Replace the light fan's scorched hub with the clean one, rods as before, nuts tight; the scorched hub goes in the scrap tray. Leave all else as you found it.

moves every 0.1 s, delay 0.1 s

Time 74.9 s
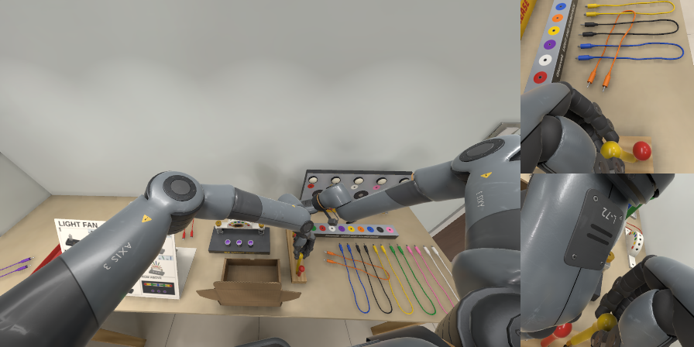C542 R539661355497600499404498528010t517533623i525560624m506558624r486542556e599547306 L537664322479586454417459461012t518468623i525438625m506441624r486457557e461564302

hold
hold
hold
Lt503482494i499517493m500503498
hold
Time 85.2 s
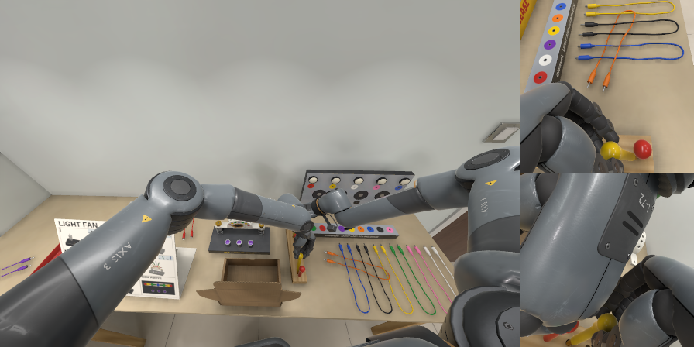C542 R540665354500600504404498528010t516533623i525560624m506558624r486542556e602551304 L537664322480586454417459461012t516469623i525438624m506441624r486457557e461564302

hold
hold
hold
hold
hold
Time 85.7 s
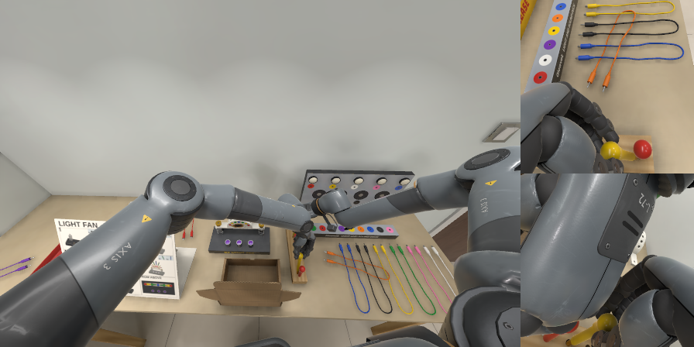C542 R540665354500600504404498528010t516533623i525560624m506558624r486542556e602551304 L537664322480586454417459461012t516469623i525438624m506441624r486457557e461564302

hold
hold
hold
hold
hold
hold
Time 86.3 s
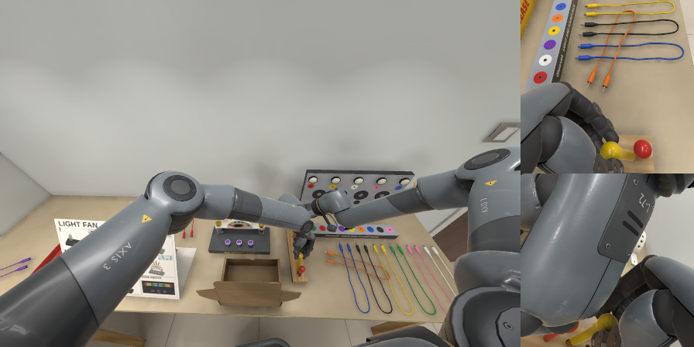C542 R540665354500600504404498528010t516533623i525560624m506558624r486542556e602551304 L537664322480586454417459461012t516469623i525438624m506441624r486457557e461564302

hold
hold
hold
hold
hold
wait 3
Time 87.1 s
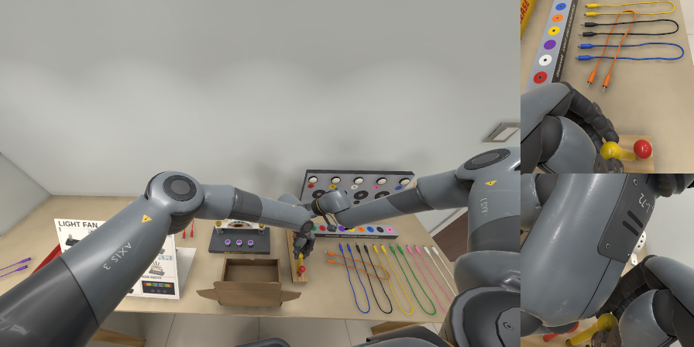C542 R540665354500600504404498528010t516533623i525560624m506558624r486542556e602551304 L537664322480586454417459461012t516469623i525438624m506441624r486457557e461564302

L500499500
L500494501
L500489503501501500500
L500489503503505499500
L500491501505510498500
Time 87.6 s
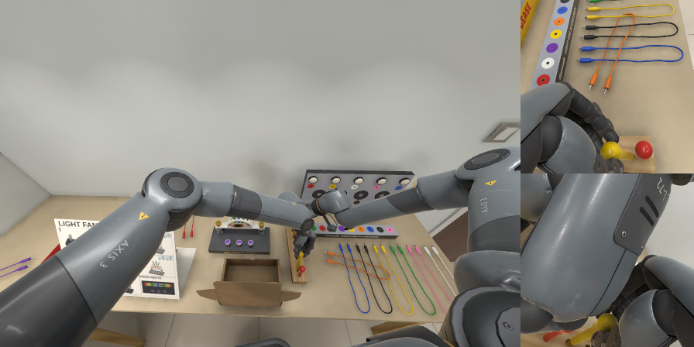C542 R539665354500600504404498528010t516533623i525560624m506558624r486542556e602551303 L537661323479587456416461463012t516469623i525438624m506441624r486457557e460561302

L501494498508514498500
L501496496509517497500
L501497496510518497500
L500497496510518497500e498490501
L500498496509517497500e500491501
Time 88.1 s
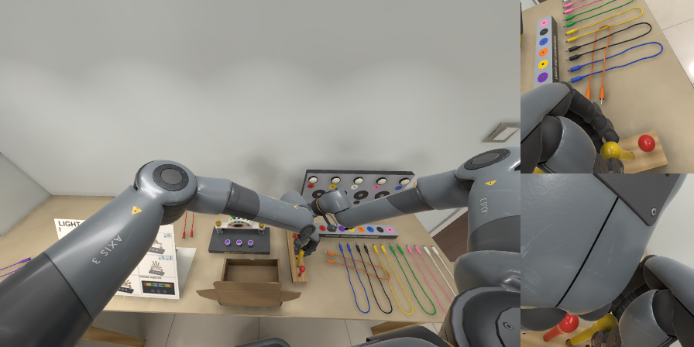C542 R540665354500600504404498528010t516533623i525560624m506558624r486542556e602551304 L537659322473594479406470485012t516469623i525438624m506441624r486457557e458557303

L500498496508515497500
Rt504515495m500496498 L500498497506511497500
L500498499504508498500
L500499499502505499500
Rt503516495i499486495
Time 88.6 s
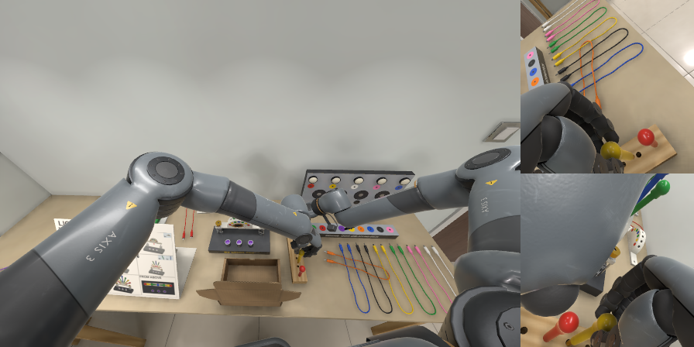C542 R540664354500600504404498528010t517533623i525560624m506558624r486542556e602551304 L537658321474596494403474501012t516469623i525438624m506441624r486457557e457554303

Rt503518494i499485494m500496498
Rt503519494i499484494m500495498 L500500500
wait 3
Rt503517495i499485495
hold
Rt502515496i499487496m500496499
Rt502514496i499488496m500497499
Rt502512496i499490496
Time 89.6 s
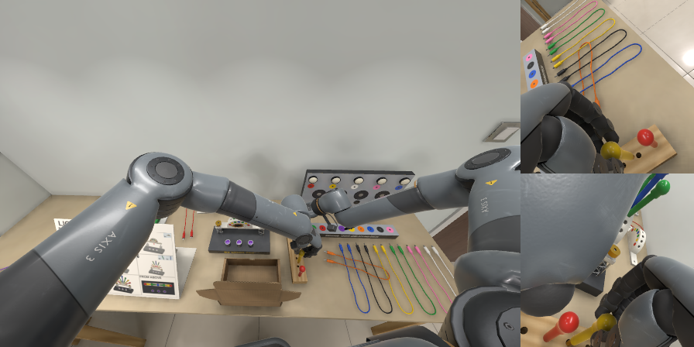C542 R539664354500600504404498528010t517532624i525560625m506558625r486542556e602551304 L537658321474596494403474501012t516469623i525438624m506441624r486457557e457554303

Rt502510497i499491497m500498499
Rt501508498i500493498m500499500
hold
Ri499492497m500499499
Ri500492498
Rt501508498i500493498
Ri500492497
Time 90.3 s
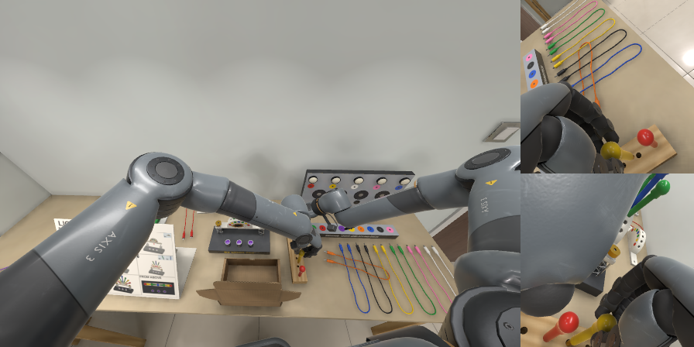C542 R539664354500600504404498528011t516532624i525560625m506558624r486542556e602551303 L537658321474596494403474501012t516469623i525438624m506441624r486457557e457554303

Rt502509497
hold
Rt502511497i499491497m500497499
Rt502516495i499489496m500495498
Rt503521493i499486495m500493497
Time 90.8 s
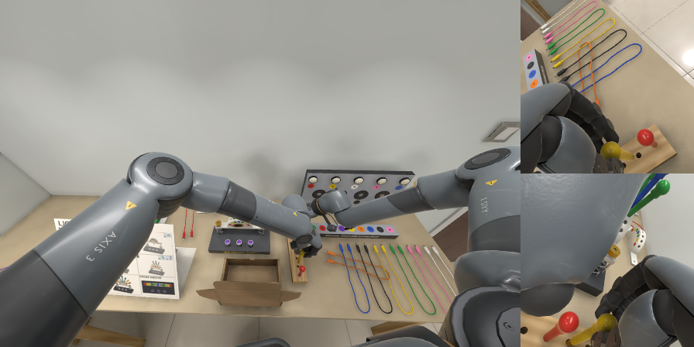C542 R540664354500600504404498528010t517532623i525560624m506558624r486542556e602551303 L537658321474596494403474501012t516469623i525438624m506441624r486457557e457554303

hold
Rt503519493
Rt503518494
Rt503517495i499487496m500495498
Rt502516495
Rt502515495i499489496m500496498
Rt502513496i499490496
Rt502511497i499491497m500497499
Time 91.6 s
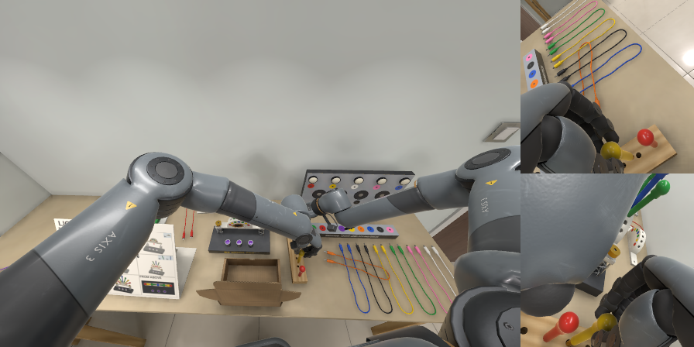C542 R540664354500600504404498528010t516533623i525560625m506558624r486542556e602551303 L537658321474596494403474501012t516469623i525438624m506441624r486457557e457554303

Ri499490497m500498499
Rm500497499
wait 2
Rt502510497i499491497m500498499
hold
Rt502509497i499492497
hold
Rt502511497i499491497
Rt502515496i499489496m500496499
Rt503519494i499487495m500495498
hold
Rt503517495i499487496
Rt502515495i499488496
Rt502514496i499489497m500496499
Rt502513497i499490497m500497499
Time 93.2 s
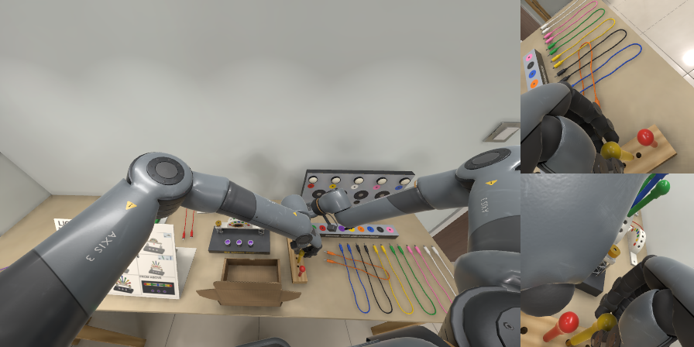C542 R539664354500600504404498528010t516533623i525560625m506558625r486542556e602551303 L537658321474596494403474501012t516469623i525438624m506441624r486457557e457554303

Rt502511497m500498499
Rt502509498i499491497
Rt502507498i500493498m500499499
Rt501505499i500494499
Rt501504499i500495499m499500500r500500502
hold
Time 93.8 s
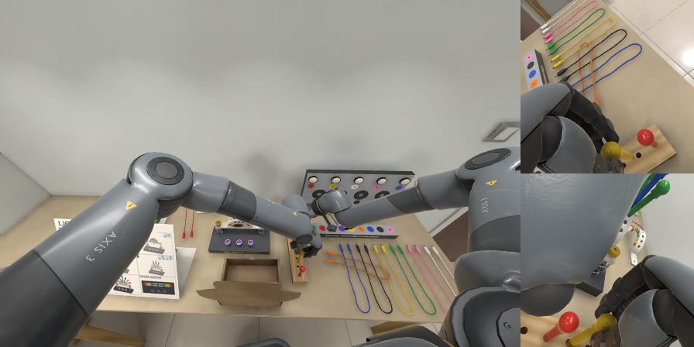C542 R540664354500600504404498528011t517532624i525561625m506558625r486542556e602551303 L537658321474596494403474501012t516469623i525438624m506441624r486457557e457554303

Rt500504499i500496498r500499503
Rt500503499r500499503
Ri500497499r500499503
Rt501505499i500496499r500499503
Rt502509498i500494498m500498499r500500501
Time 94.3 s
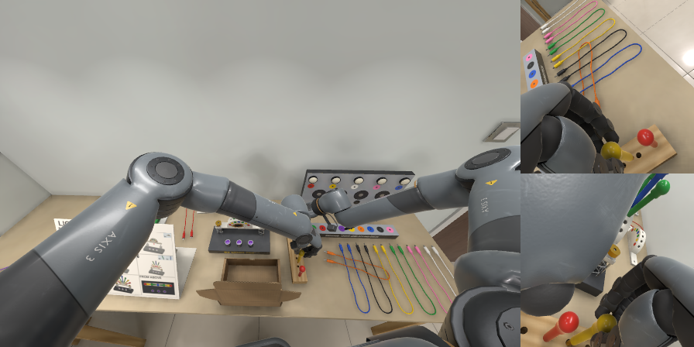C542 R540664354500600504404498528012t516531624i525561625m506558625r487541561e602551303 L537658321474596494403474501012t516469623i525438624m506441624r486457557e457554303

Rt502513496i499491497m500496498r500501498
Rr500500497
Rt501511497r500500497
Rt501512497r500501497
Rt502513496i499490497m500496498r500501498
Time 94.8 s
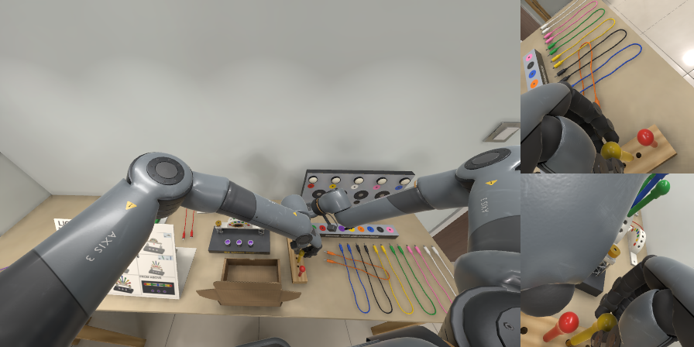C542 R539664354500600504404498528010t516532623i525560625m506558624r487542558e602551303 L537658321474596494403474501012t516469623i525438624m506441624r486457557e457554303

hold
Rt502512497i499491498m500496499
Rt502511497i499492498m500497499
hold
Rt502509498i499493498m500498499r500501499
Rt501506499i500494498m500499500
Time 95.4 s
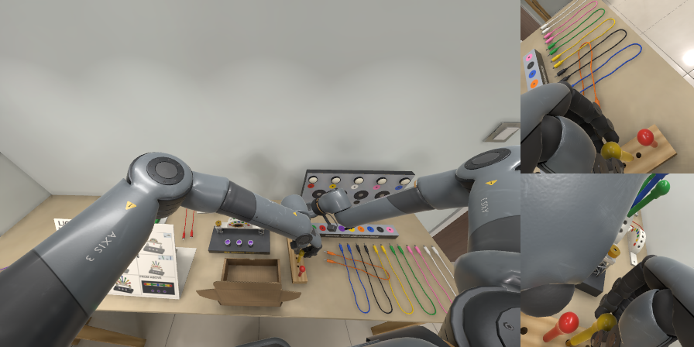C542 R539664354500600504404498528010t517532624i525561625m506558625r486543557e602551303 L537658321474596494403474501012t516469623i525438624m506441624r486457557e457554303

Rt501505499i500495498r500500501
Rt501504499m500501500r500499503
Rt501503499i500496499r500498504
Rr500499504
Rt501504499m500499500r500499503
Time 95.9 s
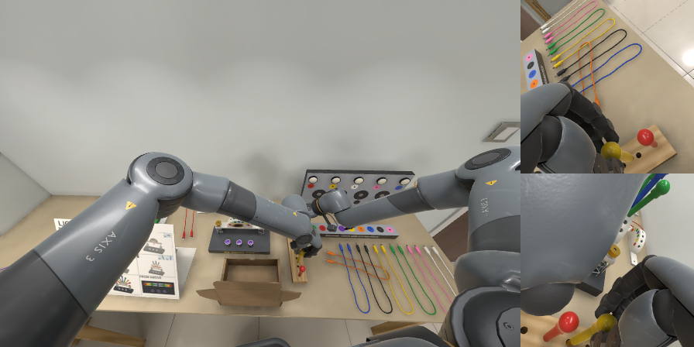C542 R540664354500600504404498528012t517531624i525561625m506559625r487541560e602551303 L537658321474596494403474501012t516469623i525438624m506441624r486457557e457554303

Rt501507498i500494498m500498499r500500501
Rt501509498i499493498r500500498
Rt501508498
Rt501509498m500498499r500501497
hold
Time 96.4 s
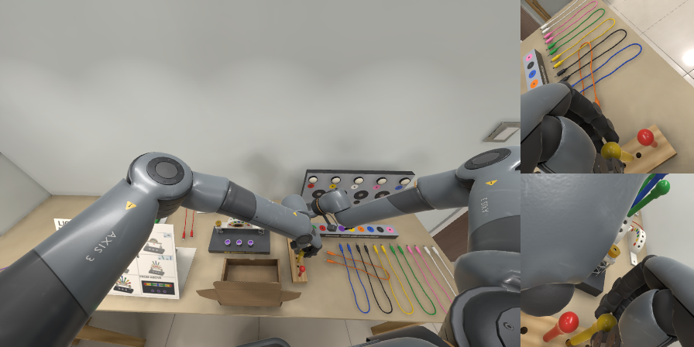C542 R539664354500600504404498528011t516532624i525560625m506558624r487542559e602551303 L537658321474596494403474501012t516469623i525438624m506441624r486457557e457554303

Rr500501498
Rt501508498
Rt501507498i500494498
Rt501506499m500499500
Rt501505499i500495498r500500501
hold
Rr500499502
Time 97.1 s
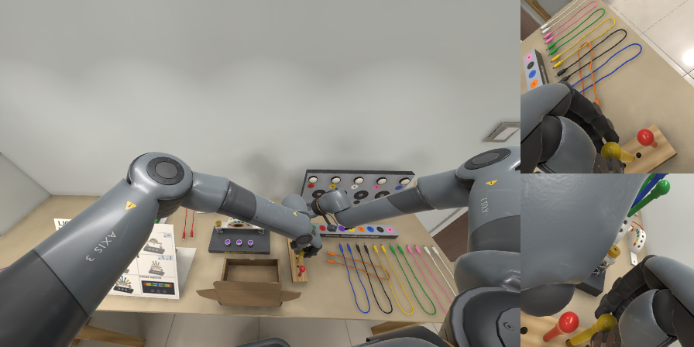C542 R540664354500600504404498528011t516532624i525560625m506558625r487542558e602551303 L537658321474596494403474501012t517469623i525438624m506441624r486457557e457554303

hold
hold
Rr500500501
hold
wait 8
L502504498498500502500
